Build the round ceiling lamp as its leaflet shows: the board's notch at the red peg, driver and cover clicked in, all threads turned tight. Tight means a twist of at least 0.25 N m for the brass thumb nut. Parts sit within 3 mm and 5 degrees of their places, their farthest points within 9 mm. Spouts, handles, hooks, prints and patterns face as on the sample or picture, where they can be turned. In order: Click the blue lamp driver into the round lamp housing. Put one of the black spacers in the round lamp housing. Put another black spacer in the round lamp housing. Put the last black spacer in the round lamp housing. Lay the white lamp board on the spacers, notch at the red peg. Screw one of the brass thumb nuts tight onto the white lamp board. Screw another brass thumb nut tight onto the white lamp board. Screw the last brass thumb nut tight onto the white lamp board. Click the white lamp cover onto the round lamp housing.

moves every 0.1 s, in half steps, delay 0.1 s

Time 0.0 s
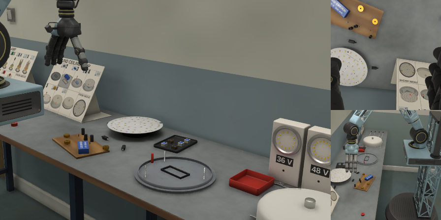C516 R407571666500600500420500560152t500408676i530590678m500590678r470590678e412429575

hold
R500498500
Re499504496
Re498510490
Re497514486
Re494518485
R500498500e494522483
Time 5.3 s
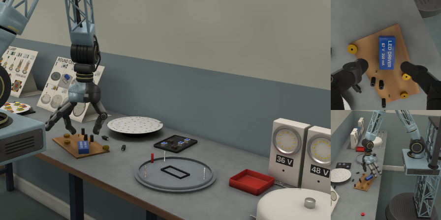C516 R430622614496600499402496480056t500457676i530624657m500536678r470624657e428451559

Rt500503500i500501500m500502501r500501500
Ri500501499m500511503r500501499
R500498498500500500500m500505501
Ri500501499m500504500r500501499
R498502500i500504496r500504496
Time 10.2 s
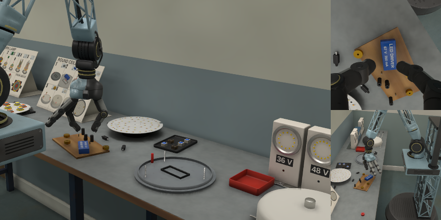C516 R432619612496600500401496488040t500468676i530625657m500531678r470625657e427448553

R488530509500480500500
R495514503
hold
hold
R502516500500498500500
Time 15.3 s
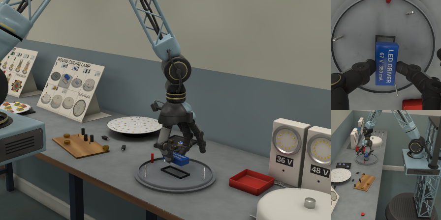C516 R512625566503600504572496569030t500472675i530595676m500525678r470595676e448458549

R498498500500500498500
hold
hold
R500512498498500500500
R498526499
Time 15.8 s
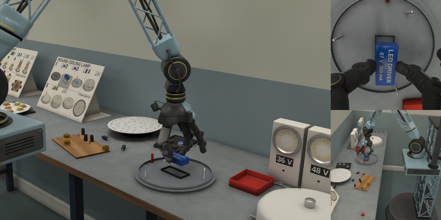C516 R512625566504600503572495569030t500472675i530595676m500526678r470595676e448458549

R498532500498500500500
R500530500
R500526500
R500522500
R498516500
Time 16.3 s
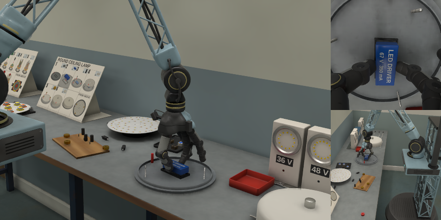C516 R512633566503600502572496569030t500472675i530595676m500525678r470595676e453462552

R500512500
R500508500
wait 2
R500508500
R500514500
R500518500
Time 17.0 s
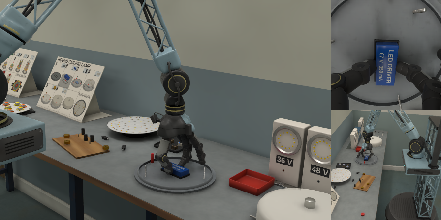C516 R512635566503600502572496569030t500473675i530595676m500526678r470595676e455464552

R500524500
R500526500
R500528500
hold
hold
R500518500
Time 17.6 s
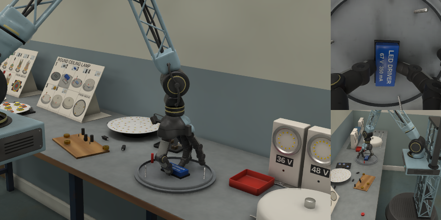C516 R511635566503600502572496569030t500473674i530595676m500526677r470595676e455464552

R500510500
R500504500
R500498500
R500494500
R500492500
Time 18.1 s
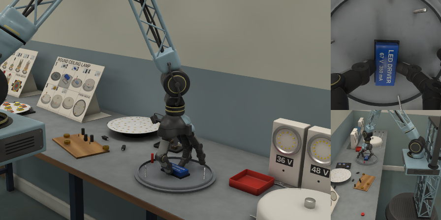C516 R511635566503600502572496569030t500472675i530595676m500525677r470595676e455464552

R500492500
R500492500
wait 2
Rt500515495m500477492
Rt500501500m500499500
Rt500499500m500501500
hold
Rt500500499m500500499
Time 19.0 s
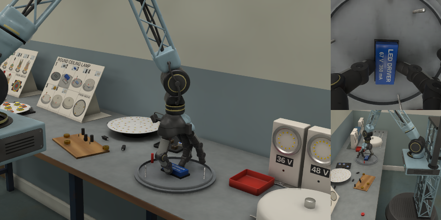C516 R512634566503600502572496569035t500470676i530595676m500528678r470595676e454463552

Rt500500499m500500499
Rt500496499m500503499
Rm500504500
Rt500497500i500502499r500502499
Ri500514492r500514492
R500488500t500499501i500517491r500517491
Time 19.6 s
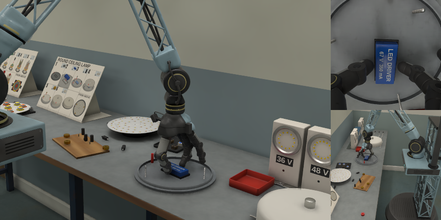C516 R512634566503600502572496569042t500466675i530596675m500531678r470596675e454463552

R500466500i500516490r500516490
R486450510500498500500i500514491r500514491
R462448530500496500500i500512491r500512491
R439462552500492500500i500509493r500509493
R419482570500486500500
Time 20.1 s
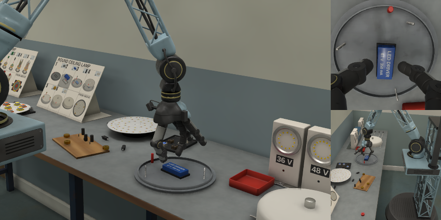C516 R507624570504600503570496571043t500465676i530621660m500532678r470621660e446457551

R410496578500482500500i500504497r500504497
R404500580500480500500i500502498r500502498
R404500580500480500500e445490536
R404500580500478500500e447494536
R407500581500478502500e452494531
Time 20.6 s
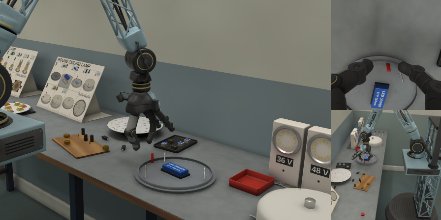C516 R482622591504600503557495582043t500465676i530624657m500532678r470624657e431453559

R406500579502478501500
R406502579502480501500
R410502576502480501500
R414502575502478500500
R415504573502478500500
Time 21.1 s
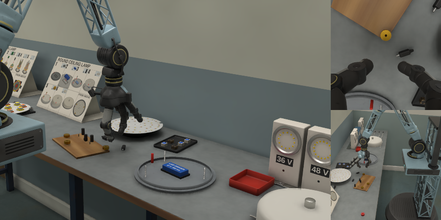C516 R457623612503600505540495592043t500465676i530624657m500532678r470624657e418452567

R417506570502478501500
R420506567502480501500
R423506565502480501500
R425508562502480501500
R437508553500482502500
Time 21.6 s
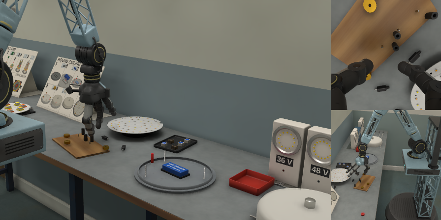C516 R435624631502600506521494598043t500465676i530624657m500532678r470624657e408454576

R454506538500486500500
R473502523502492500500
R490500509
R499500502
hold
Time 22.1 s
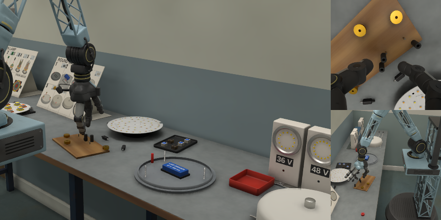C516 R427625638501600507513493599043t500465676i530624657m500532678r470624657e404455580

hold
R501502498t500503500m500497500
R503506497t500505500m500496500
R503508497t500505500
R501510498t500505500m500496500
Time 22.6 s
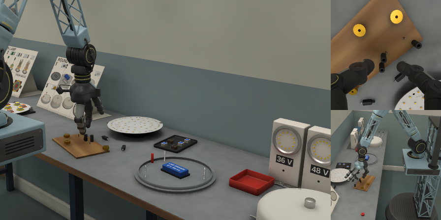C516 R427626638501600507513493599038t500468676i530624657m500529678r470624657e404456581

R501512496t500505500m500496500
R501516498t500504500m500496500
R501520498
R500522500t500510497i500495504m500486496r500495504
R500524500t500501500i500500499m500499500r500500499
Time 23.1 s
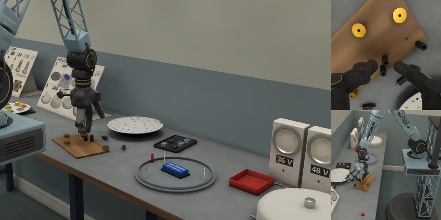C516 R427631637501600507513493599026t500474676i530624657m500524677r470624657e406458583

R500522500t500505499i500499501m500494499r500499501
R500512500t500497501i500503498m500505502r500503498
hold
Rr500501499
hold
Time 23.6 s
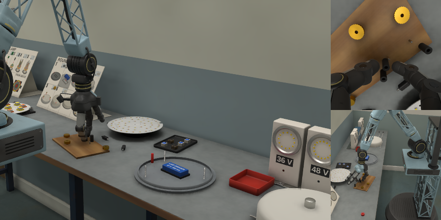C516 R427634637501600507513493599022t500476675i530625657m500521678r470625657e407460586

Rt500501501m500499501
Rt500504500m500496500
Rt500504500m500495500
Rt500505500m500495500
Rt500504500m500495500
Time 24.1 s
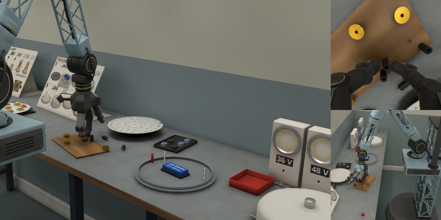C516 R427634637501600507513493599015t500479676i530625657m500518678r470622660e407460586

Rt500504500m500495500
Rt500505500m500495500
Rt500501500m500499499
Rt500504498i500498501m500492496r500501499
Rt500508496i500495505m500486493r500497502
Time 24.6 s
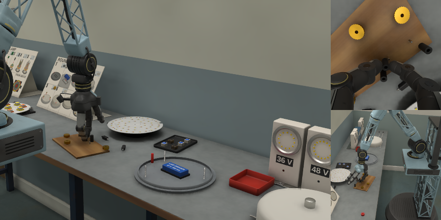C516 R427634637501600507513493599010t500482676i530624657m500515678r470622660e407460586

R500498500t500510496i500493506m500483493r500494505
R500478500t500510496i500492506r500493506
R501456498i500492506r500495504
R512436491i500492506r500495503
R526430479500502500500i500492505r500496503e489460441
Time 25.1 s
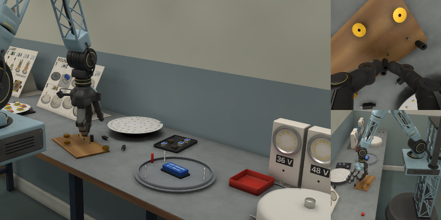C516 R428628637501600507513493599007t500483675i530614666m500513677r470612667e406458583

R552442460500508502500i500492505e504466443
R576464442499514502500i500492505r500501499e523478451
R592486432498518500500i500492505e536488462
R596498429500522500500
R597500426500522500500
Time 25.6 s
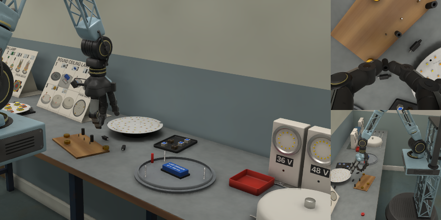C516 R445617623501600507523493597007t500483675i530601674m500513677r470604673e409450569

R599500426498524499500
R597500426498524499500
R595500427500524498500
R597500426500522500500
R597500426500522500500
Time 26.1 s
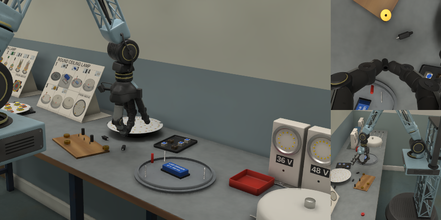C516 R471617604503600506544493589007t500483675i530599675m500513677r470603673e421450561

R597500426500524498500
R595500427500524498500
R595500427500524498500
R597500426498524500500
R597500426498522500500
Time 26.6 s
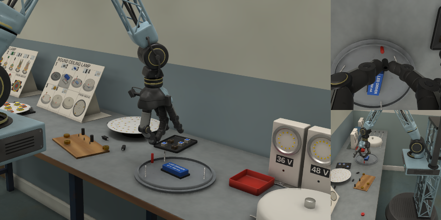C516 R497618584504600506563493578007t500483675i530599675m500513677r470603673e434452554

R595500427500522498500e544518487
R595500427500524498500e544520487
R596500429500524498500e546524486
R590504430500522498500
R580506439500520498500
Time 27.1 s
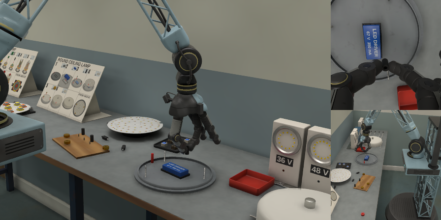C516 R525618562505600504579493561007t500483675i530599675m500513677r470603673e450459548

R557512457500516500500
R536516472500510500500
R517512487500504498500
hold
hold
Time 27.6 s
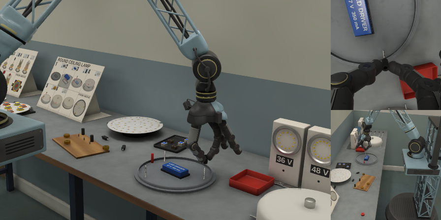C516 R535621555505600504584493554007t500483675i530599675m500513677r470603673e456463547

hold
R499506502498500500500
R497512503
R497516503
R500514500
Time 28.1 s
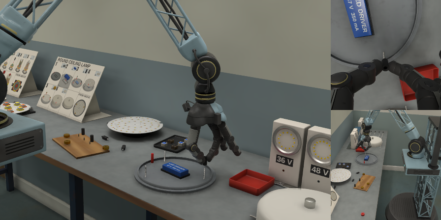C516 R534623556505600503584494554007t500483675i530599675m500513677r470603673e457464548

R500512500
R500512500
R500518500
R500524500
R500530500
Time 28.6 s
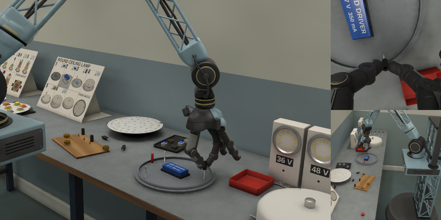C516 R534627556505600503584494554007t500483675i530599675m500513677r470603673e460466549

R500530500
R500530500
R498526500500500502500
R500514500
R500504500
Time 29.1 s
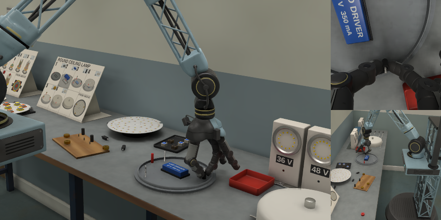C516 R534634556504600503584495554007t500483675i530599675m500513677r470603673e464470549

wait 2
Rt500505498m500493497r500503499
Rt500499500m500499500r500501500
Rm500501500
Rt500499500r500499501
Rt500499500m500501500
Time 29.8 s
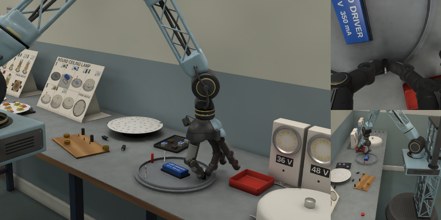C516 R534634556504600503584495554010t500482675i530599675m500515678r470603673e464470549

Rt500499500i500502499m500501500r500502499
Rt500495500i500505497m500506500r500504497
Rt500493500i500513492m500507500r500511493
Rt500495500i500514491r500515489
Ri500514490
Ri500512491m500502500r500508494
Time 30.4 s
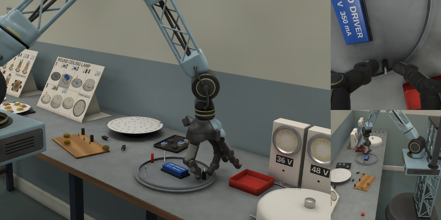C516 R534634556504600503584495554022t500475676i530612667m500521677r470613667e464470549

Ri500510492m500502501r500505496
R500488500m500503501r500505496
R500468500i500503497r500505496
R488450509m500501500r500505496
R466442527500496500500r500505496
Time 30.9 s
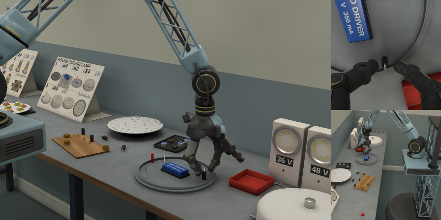C516 R533628556505600503584494554025t500475676i530622659m500524678r470621660e460467549

R440454548500486500500i500504496m500499500
R419478564500474500500
R407498573500464500500
R404502578498458500500r500502498
R404500578500454500500e454480524
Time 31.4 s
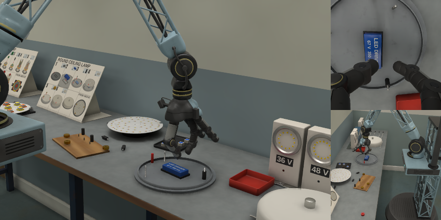C516 R515623571505600504570494571025t500475676i530622660m500523678r470623659e449459551

R404500578500454502500e458482521
R403500576500456502500
R403500576500456500500r500503497
R404500578500454500500
R404500578500456502500
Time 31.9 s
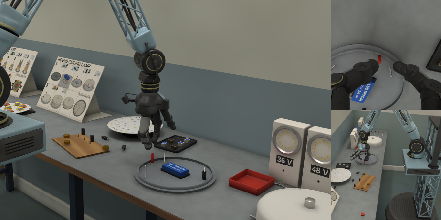C516 R489622592503600505535494594025t500475676i530622659m500523678r470623659e437454556

R405500575500456502500
R404500578502456501500
R404500578502456501500
R405500575500456502500
R405500575500454500500
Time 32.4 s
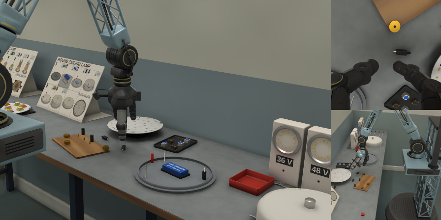C516 R461622614500600506489494599025t500475676i530622659m500523678r470622659e426453564

R404500578500454500500
R407502575500456502500
R414504569502458501500
R430510557502464501500
R452514539500474502500
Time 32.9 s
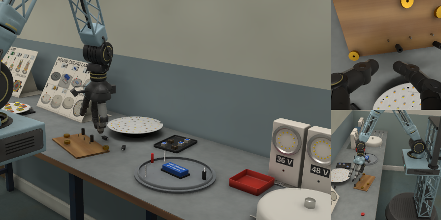C516 R439623632497600506454494589025t500475676i530622659m500523678r470622659e420454571

R474514521500486502500
R491508506
hold
hold
hold
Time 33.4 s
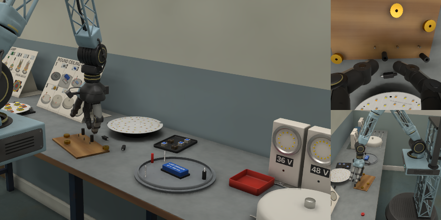C516 R434626636496600506446493584025t500475676i530622659m500523678r470622659e419457575

R500514500
R498526499
R498532499
R500528498
R500524500
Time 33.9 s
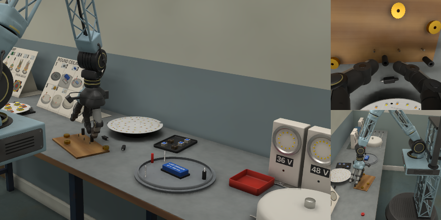C516 R433631636496600506446493584025t500475676i530622659m500523678r470622659e421459578

R500520502
R500512500
hold
hold
hold
Rt500501500i500503497m500498500r500502498
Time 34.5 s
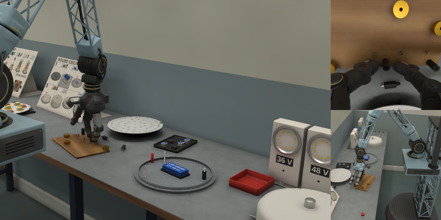C516 R434634636496600506446493584025t500475676i530622659m500523678r470622659e422462581

Rt500504500m500495500
Rm500495500
Rt500504500m500495500r500503497
Rt500504500m500495500
Rt500504501m500495500
Rt500504501m500494500
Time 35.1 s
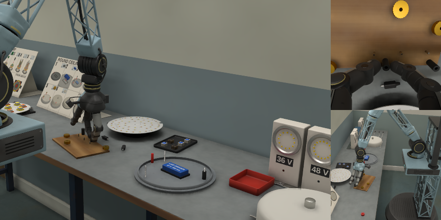C516 R433634636496600506446493584014t500480675i530621660m500517678r470621660e422462581

Rt500505500m500498500
Rt500503498i500503498m500494497r500503497
Rt500507496i500499501m500487494r500499500
R500498500t500510495i500494505m500481491r500495504
R500478500i500492506m500483492r500494505e484486487
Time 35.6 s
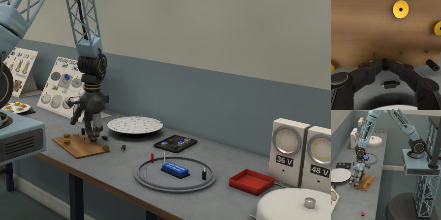C516 R434634636496600506446493584008t500482676i530622659m500513678r470619662e422462581

R503456495t500510496i500491507m500483493r500495504
R515440476500502500500i500492506r500496503
R533440452500504500500i500492505
R552452427500510500500
R562468410500514500500r500498501
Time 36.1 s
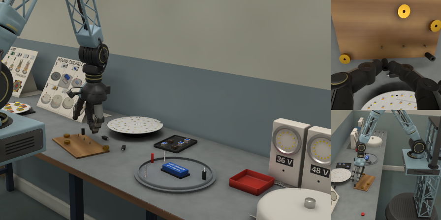C516 R437623631496600506447493585007t500483675i530610669m500513678r470610669e419454571

R568480402498518500500i500494503r500498501
R570488400498518500500i500493504
R570494400500518500500i500493504r500496502
R570498400500518500500
R568500402498520500500i500497501r500495503
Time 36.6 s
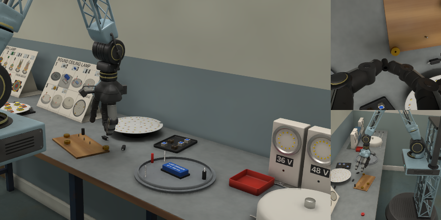C516 R455618605497600507461492592007t500483675i530600674m500513678r470607671e425448553

R567502405498518500500r500495503
R565504405498518499500
R563504406498518499500i500497501r500498501
R561506413498518499500
R559506415500518500500
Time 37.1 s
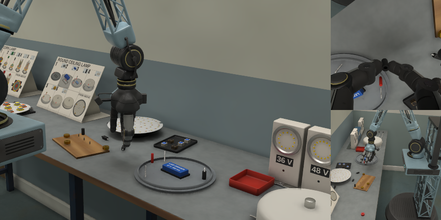C516 R472618580498600507477493597007t500483675i530596676m500513678r470600674e432447540

R556508420500518500500
R551508425500518498500r500499500
R539508443498514499500
R527506460498510500500r500498501
R514504480r500497501
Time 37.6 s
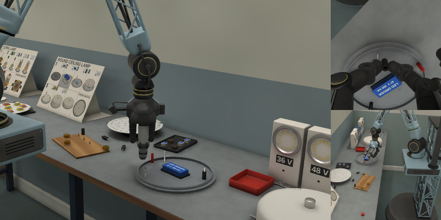C516 R486620560499600507493493599007t500483675i530594676m500513678r470599675e439448531

R504500493500502498500
hold
Rr500498501
R500502502
R501506504
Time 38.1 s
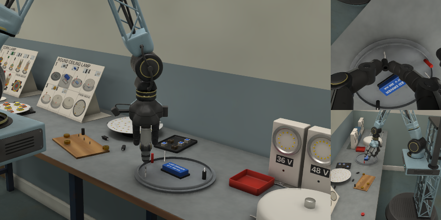C516 R488621557500600507495493600007t500483675i530594676m500513678r470595676e440448530

R501512504
R502514501
R500514502
R500512500502500500500
R500512500
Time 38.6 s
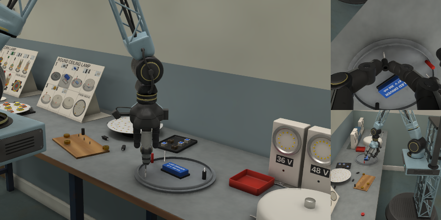C516 R489623557500600507495493600007t500483675i530594676m500513678r470594677e443450531

R500518500
R500524500
R500528500
R500530500
R500530500
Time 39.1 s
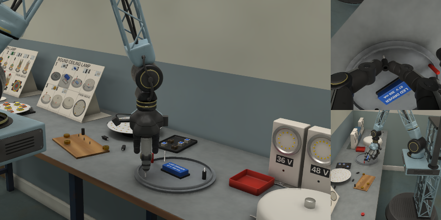C516 R489629558500600508495492600007t500483675i530594676m500513678r470594677e448453532

R500526500
R500514500
hold
hold
hold
